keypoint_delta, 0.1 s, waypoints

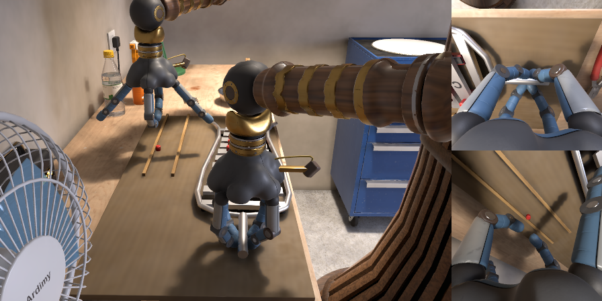R -185 410 992, 0 100 0, -2 0 -100, 23, tips 0 -21 163, 142 0 161, 0 21 163, -146 0 158. L 35 466 589, -1 100 0, 70 1 -71, 15, tips 0 18 176, 11 8 173, -7 -17 175, -18 -7 176. Base. Camera 499, 0 44 90, 100 0 0

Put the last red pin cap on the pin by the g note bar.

R501501500499499504499499495t500500500i504500496m500500500r500501500 L500500499490500509510500487t500477483i473492478m508534475r535507473 B500500500
